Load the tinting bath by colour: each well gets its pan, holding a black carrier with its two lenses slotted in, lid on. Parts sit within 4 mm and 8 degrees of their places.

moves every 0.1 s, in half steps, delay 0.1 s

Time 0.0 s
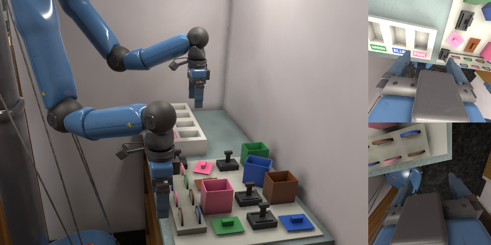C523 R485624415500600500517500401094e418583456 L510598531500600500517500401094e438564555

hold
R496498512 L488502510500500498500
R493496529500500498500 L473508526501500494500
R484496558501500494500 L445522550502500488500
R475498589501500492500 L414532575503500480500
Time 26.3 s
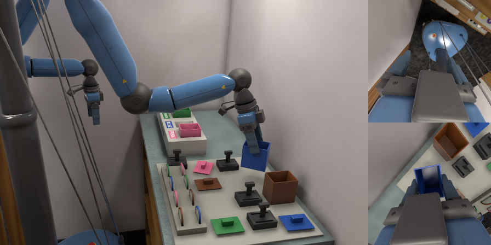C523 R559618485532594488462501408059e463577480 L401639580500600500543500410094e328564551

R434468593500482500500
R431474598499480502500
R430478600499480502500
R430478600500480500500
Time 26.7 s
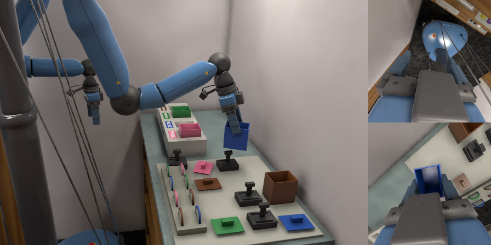C523 R545611505533594491475500403059e455580484 L401639580500600500543500410094e328564551

R431478598500480500500
R430478600500480500500
R430478600502480501500
R429478599502478501500
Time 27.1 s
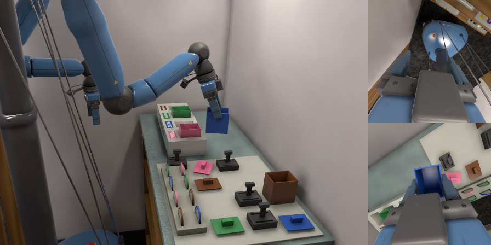C523 R530606527535594496489500401059e448581487 L401639580500600500543500410094e328564551

R430482600500478500500
R430492600499480502500
R430510600501480503500
R432530596502480501500
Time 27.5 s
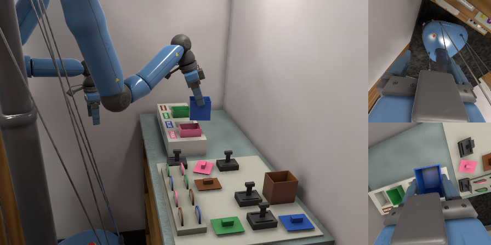C523 R514603548534594501505500400059e445581493 L401639580500600500543500410094e328564551

R442546581500482500500
R455552563500486500500
R473542538502492501500
R489528515
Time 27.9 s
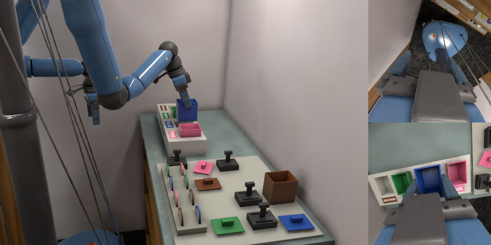C523 R503613564534594505517499401059e442581496 L401639580500600500543500410094e328564551

R498514504
hold
R500500500
hold
hold
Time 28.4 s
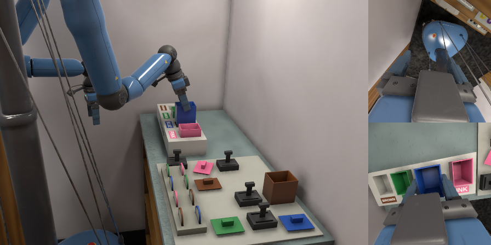C523 R502616565534594506517500401059e441581496 L401639580500600500543500410094e328564551

R500502500
R500506500
R501508498500498500500
R501510498
